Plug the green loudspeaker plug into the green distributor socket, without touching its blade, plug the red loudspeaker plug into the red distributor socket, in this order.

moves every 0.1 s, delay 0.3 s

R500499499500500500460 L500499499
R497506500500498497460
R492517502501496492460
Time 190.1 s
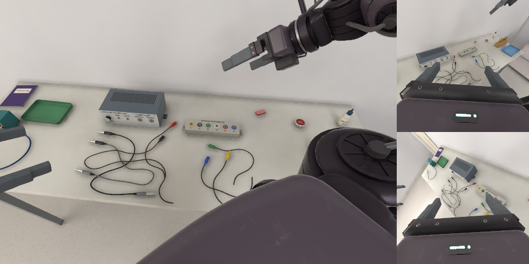C553 R526572349433567531569541560110e616540265 L424582300562541567574500432110e386582184

R486530505501493487500
R482542507501491484500 L500500499
R481550508501491483460
R482553507501491484460
R483554505500491485469
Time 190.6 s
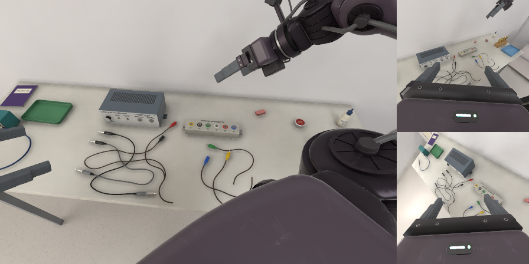C553 R521582352441576526569530566095e615536275 L423582300562541567574500432110e386582184

R485554505500491486500
R486555505500491486500
R486556505499491486500
R487555505498491487500
R488555504498491487500e463545531
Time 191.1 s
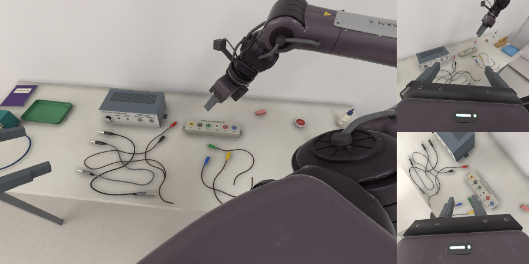C553 R512613356461591517561511578042e605541306 L424582299562541567574500432110e387582184

R489553503498491488500e462538525
R491547502498491489500
R494537501498493491500
R496526501499495494500
R498515500500497496500e486506506
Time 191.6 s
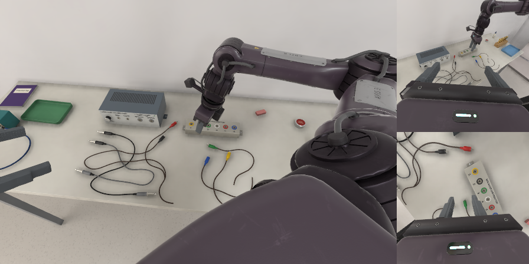C553 R505644358482598507548502588042e587565325 L424582299562541567574500432110e387582183

R500506499e491499505
R500501500
R501500499500500500500
hold
hold
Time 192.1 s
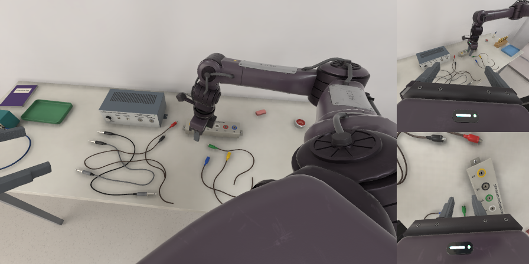C553 R503655359490599505542500591042e577572330 L424582299562541567574500432110e387582183

hold
R500499499
hold
R500498498
hold
R501499499
hold
R501499499500500500470
R505500497502499504500
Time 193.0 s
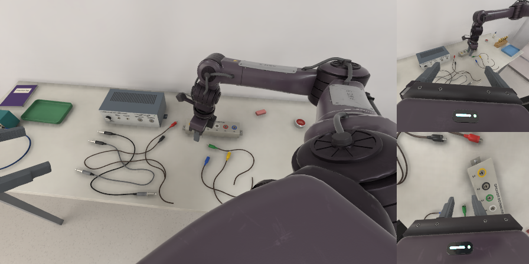C553 R503654359491599504542500591042e577572330 L424582299562541567574500432110e387582183

R511501494505499510500
R518503491507500516500
R521505490508499520500
R520507489509498522500
R517508491510499523500
R513508493510499523500
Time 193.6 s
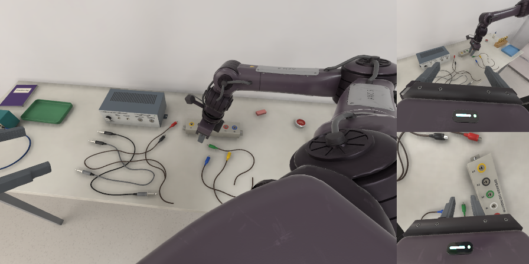C553 R508655357477597511541500591030e590565323 L424582299562541567573499432110e387582183

R508506496509499521500
R505504499507499517500
R503503499504500510500
hold
hold
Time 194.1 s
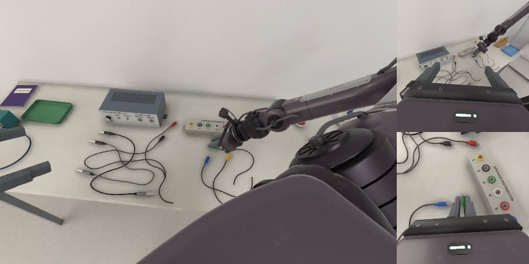C553 R515660353441577525539500592012e601549313 L424582300562541567574500432110e386582184

hold
R499501506
R499502512
R500502508
R500503502
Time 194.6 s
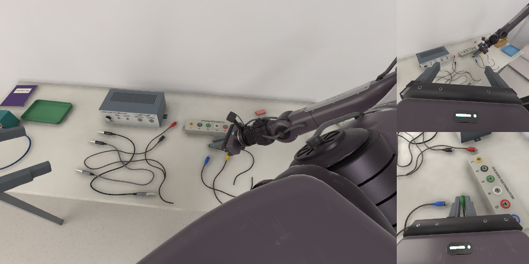C553 R516661353435571527539500592012e601550313 L424582300562541567574500432110e387582184

R500503498
R500502497
R499502495
R498502492
R497502490500500499500
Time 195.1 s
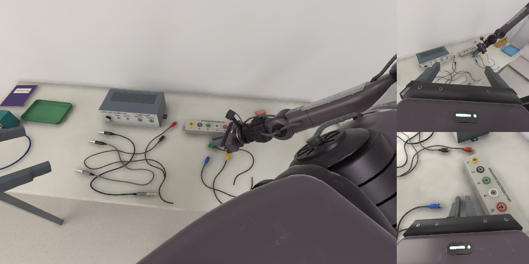C553 R515662356435571527539500592012e600552314 L424582299562541567574500432110e386582184

R497502490
R497502490
R497503490
R499503494
R500502498
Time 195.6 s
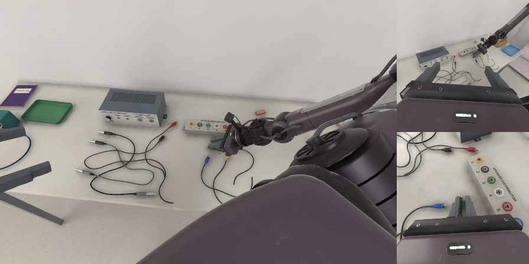C553 R514662353435571528539500592012e600552314 L424582300562541567574500432110e386582184

R501504500
R501505500
R501505500
R501505499
hold
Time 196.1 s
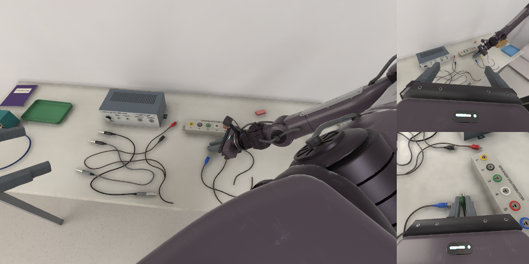C553 R513664351435571527539500592013e600554314 L424582299562541567574500432110e386582184

hold
R500502499500500500494
R500502499500500500494
R500502499500500499494
hold
hold
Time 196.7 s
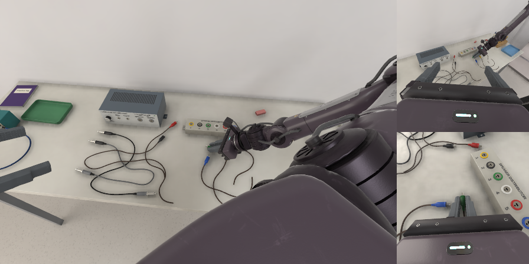C553 R513665352435570528539500592013e600555315 L424582300562541567574500432110e386582184

hold
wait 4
R500492501500501500500
R500481502498504501500
R498477504491515505500
R499480506483527508500
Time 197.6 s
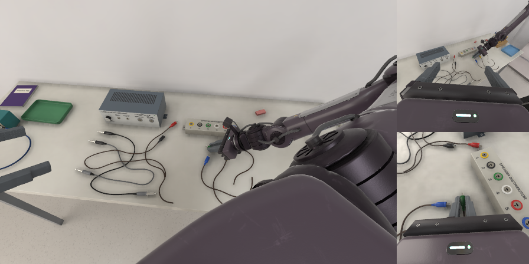C553 R514664351435571528540500592012e600554314 L424582300562541567574499432110e386582184

R499483507480532510500
R499486508480533511500
R499489508481533512500
R499491508481533513500
R499492508482533514500
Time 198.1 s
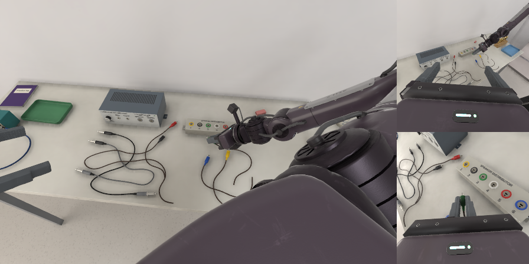C553 R513654355440571537574532559012e602547313 L424582299562541567574500432110e387582184

R499493507482533515500
R499494507482534516500
R499495508483534516500
R499495508484533516500
R500495507484533517500
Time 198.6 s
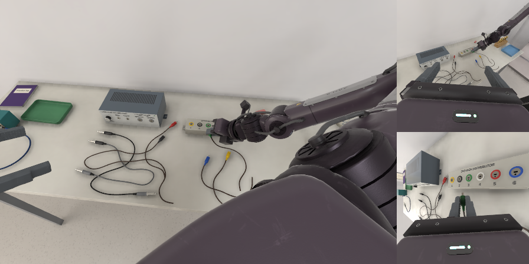C553 R512651360447571547579561497012e602547312 L424582299562541567574500432110e387582184

R500496506485534518500
R500497507486534519500
R500497507486534519500
R500497507487533520500
R499498507488533520500
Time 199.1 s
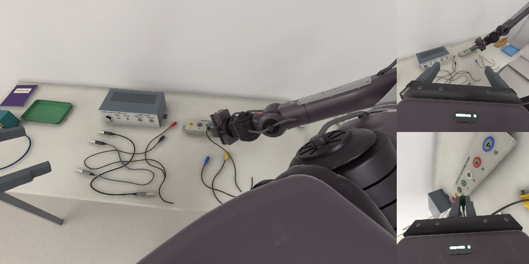C553 R512649365458570557526570433012e601550314 L424582299562541567574500432110e387582184

R500499507488533521500
R501499507489534521500
R500499507490534521500
R500500506491533522500
R500501505492533522500
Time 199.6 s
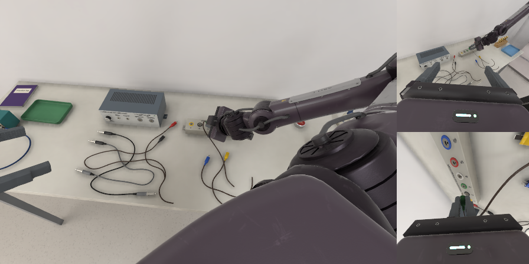C553 R512648369470571564454548425012e599555316 L424582299562541567574500432110e387582184

R500501505493531521500
R501502505494527519500
R501504503496521514500
R500506502498514509500e492508506
R500505501499507505500
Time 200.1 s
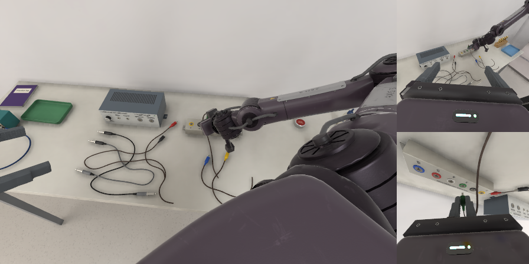C553 R512649373482571568407510465012e596561318 L424582299562541567574500432110e387582184

R500502500
R501502498
hold
hold
R501505499500500501500
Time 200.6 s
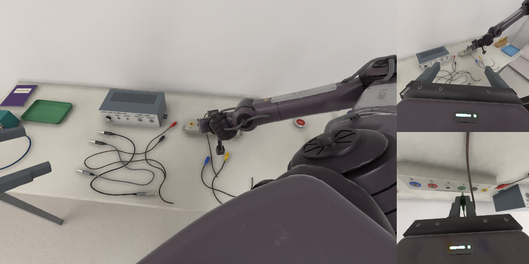C553 R512652374485571569403501477012e594563320 L424582299562541567574500432110e387582183

R502510499500500502500
R501509499
R501505499
R500506498500495500500
R500507498499491500500
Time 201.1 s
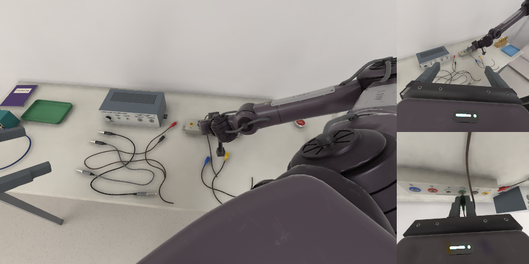C553 R513654374483570569403499477012e594564320 L424582299562541567574499432110e387582183

R501507498498488500500
R501508497498487499500
R501508497498488498500
R501506497499488499500
R501504497499487499500
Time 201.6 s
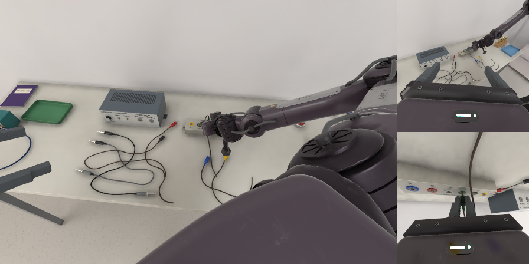C553 R512655375473569567407499464012e596562319 L423582300562541567574500432110e386582184

R501504497499488499500
R501504497499496499500
R501504497499503499500
hold
hold
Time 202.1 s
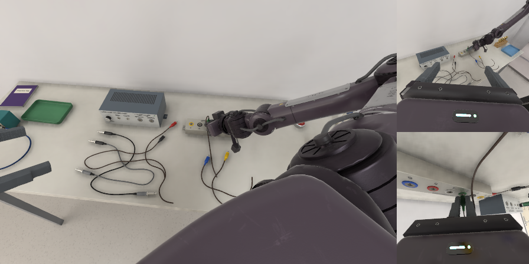C553 R512656375460569560416499446012e598558317 L424582300562541567574500432110e386582184

R501504497498500500500
hold
hold
R501507497
R501509496
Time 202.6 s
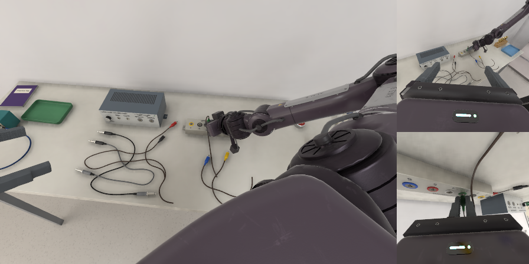C553 R512656374463569562414499449012e598558317 L424582300562541567574500432110e387582184

R501512496
R501513496
R501510496
hold
R501507497
R501503498
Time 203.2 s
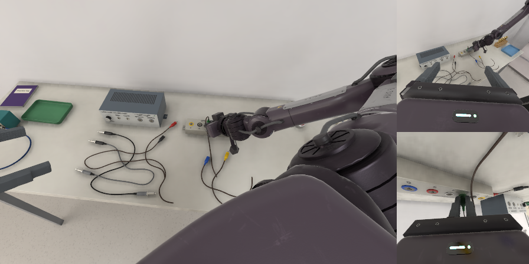C553 R512657375462569562414499449012e597559318 L424582300562541567574500432110e386582184

R501501498
R500499499
hold
R500499499500500499500
hold
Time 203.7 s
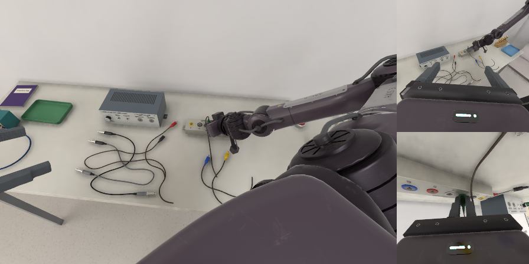C553 R512657374463570561414499449012e597559317 L424582300562541567574499432110e387582184

hold
R500499499500500500510
hold
hold
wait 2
R501499498
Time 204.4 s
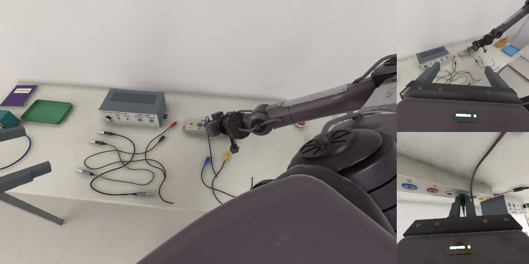C553 R512657374464571561414500449012e597559317 L424582299562541567574500432110e387582184

hold
R503495495
R505490491
R508483486
R509477483500499499520
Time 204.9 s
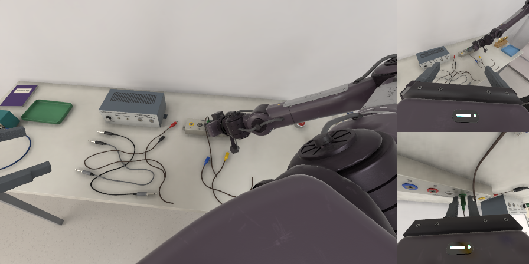C553 R513656373463571561414500449022e598558317 L424582299562541567574499432110e387582183

R505478489502495490500
R499484497504491480500
R493492504503487473500
R489497509502483469500
R487500512499481468500
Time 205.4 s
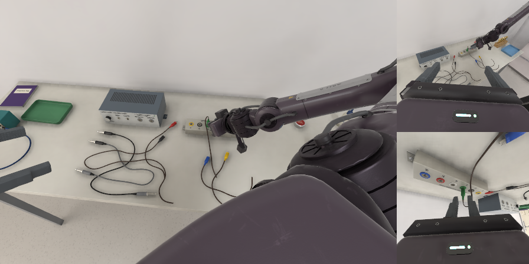C553 R515646368470574560419514443022e601551314 L424582299562541567574500432110e386582184

R486502512496480469500
R484503512494479471500e453533529
R483505512491477473500e449525527
R481506512489476475500
R480508512487475478500e448510521
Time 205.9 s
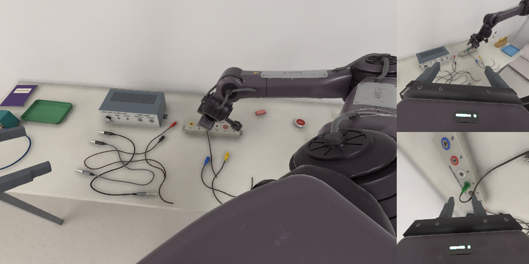C553 R509647374495586551464546419042e585568326 L424582299562541567574499432110e387582183

R479509512486473482500e450496519
R479508513485472485500e453489516
R479508513485472489500e453485513
R478509513485471492500e452483510
R478508514486472496500e456487505
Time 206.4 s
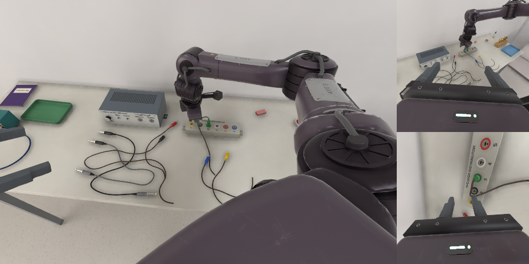C553 R499651381509594532520529406042e564571336 L424582299562541567574499432110e387582183

R481507513488476499500e459495501
R487505509492482500500
R491504505496487501500
R496502502498493501500
R499501500499497500500
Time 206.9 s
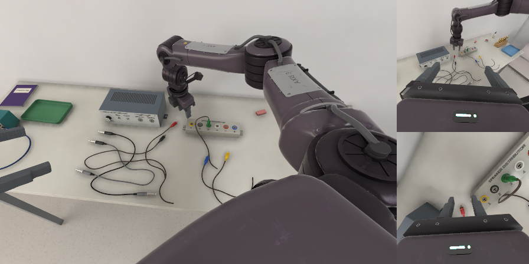C553 R488656389509599510565502424042e540564340 L424582299562541567574499432110e387582183

hold
hold
hold
hold
hold
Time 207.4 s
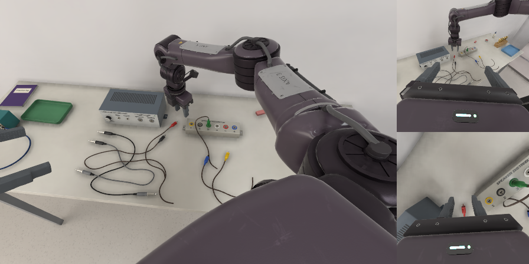C553 R486657390508599508573500431042e534565339 L424582299562541567574499432110e387582183

hold
hold
R502499499
hold
R501499498
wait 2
R493500491496499504484
R486503484492499508500
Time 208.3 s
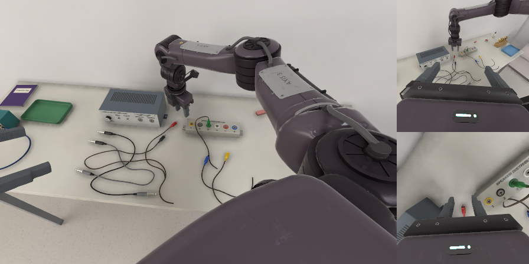C553 R486657390508599508572500431042e535565340 L424582299562541567574500432110e387582183

R483508482489499510500
R484512482488498511500
R489514487491499509500
R494514492495500505500
R497512495
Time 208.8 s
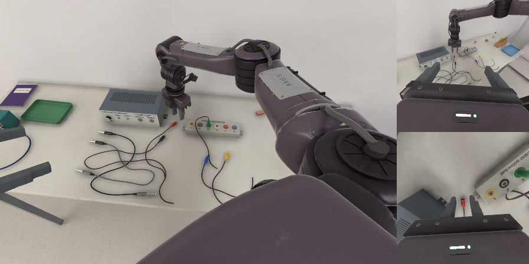C553 R480659385498600497573500432026e534567339 L424582299562541567574500432110e387582183

R500509497
hold
hold
R501499499500500500474
hold
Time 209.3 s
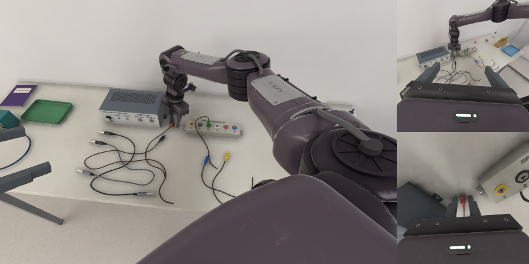C553 R477666381489599488574500433026e531571338 L424582299562541567574500432110e387582183

R501499498
hold
hold
hold
hold
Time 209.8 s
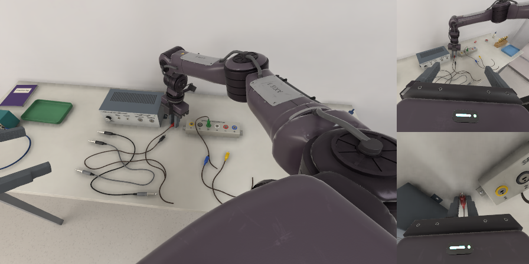C553 R477666381489599488574500433012e530571337 L424582299562541567574499432110e387582183

hold
R501490498
R502479496500499500500
R504471492500494500500e512483505
R506468486500489500500e514476507
R509470478500484500500e519474506
R512478471500480500500e519478505
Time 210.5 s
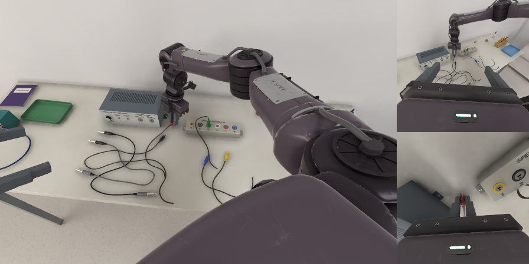C553 R477661381489599488575500434012e535567339 L424582299562541567574499432110e387582183

R513490467500478500500e518485502
R513502466499478500500e513490500
R512514469499480500500e507497500
R510521475500482500500
R508525482500488500500
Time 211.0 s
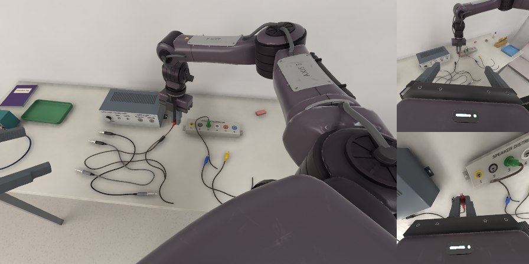C553 R481650369493599486592501460012e546557341 L424582299562541567574500432110e387582183

R505525488500494500500
R502521494
R501516497
R501509498
R501504499
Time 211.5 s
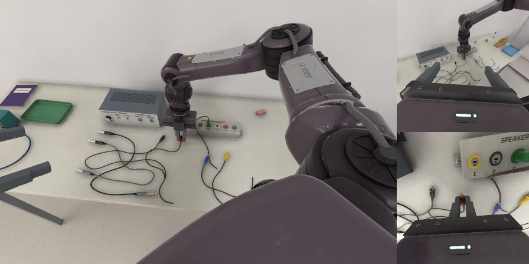C553 R486662356498599484599500487012e548560341 L424582299562541567574499432110e387582183

hold
R501500499
hold
hold
R500499500500500500510
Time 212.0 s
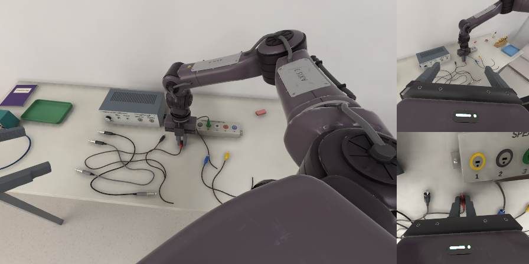C553 R486666356498599484599500487012e548561340 L424582299562541567574500432110e387582183

R500499500500500500507
hold
hold
hold
hold
R501499499501500500500
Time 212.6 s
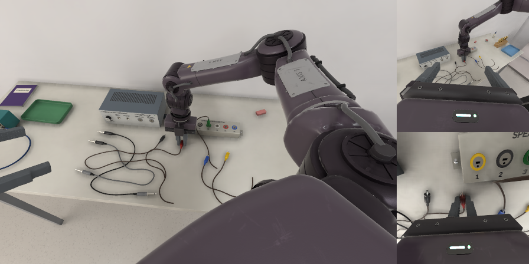C553 R486666356498599484599500487018e547561340 L424582299562541567574499432110e387582183

R501497500506500500500
R501495501513500499500
R501493500522500497500
R501492498529500496500
R501492496532500496500
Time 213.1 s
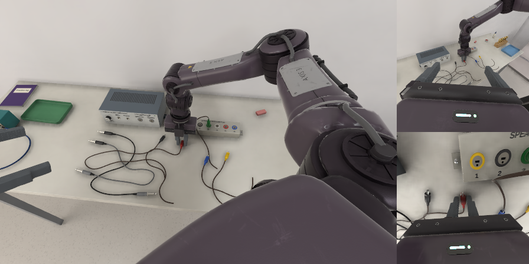C553 R486665357499600494599501487019e550560340 L424582299562541567574499432110e387582183

R500493495533500496500e473501501
R499494496531500496500
R499495498527500497500
R500497499521500498500
R501498500515500498494e467508494
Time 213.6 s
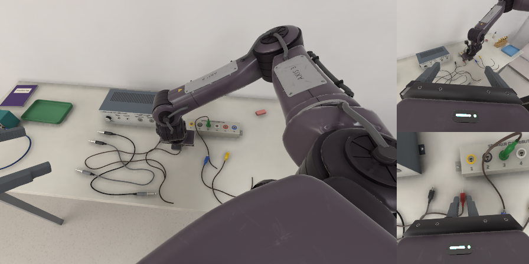C553 R486662356506589545599500488019e545560341 L424582299562541567574500432110e387582183

R501498500509500499500
Re486497497
hold
R501499500501500500500
hold
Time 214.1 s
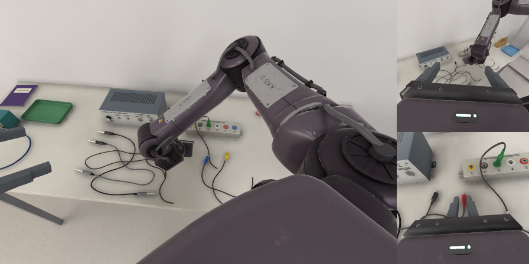C553 R486661355508571570599501488019e529564339 L424582299562541567574499432110e387582183

hold
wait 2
R497500505500503499500
R492501510499505499500
R494502506
R500503501
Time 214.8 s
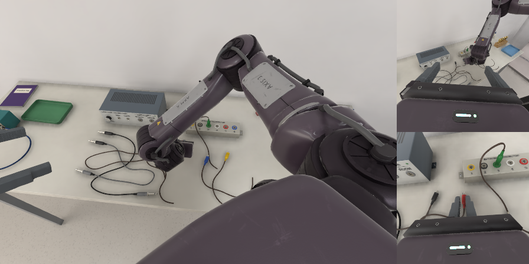C553 R486661356509571570599501487013e526564338 L424582299562541567574500432110e387582183

R502503499
R502502499
R505501499
R509501498
R511501498
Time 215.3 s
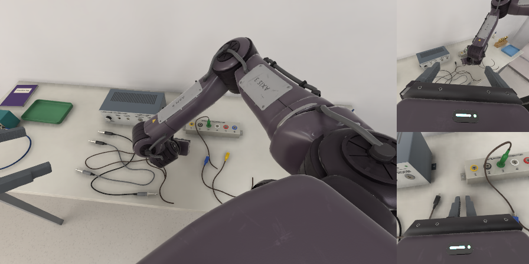C553 R484662358512571569599500484012e524565338 L424582299562541567574500432110e387582183

R511502498500500500500
R511501498
R510501498
R506502499
R502502500
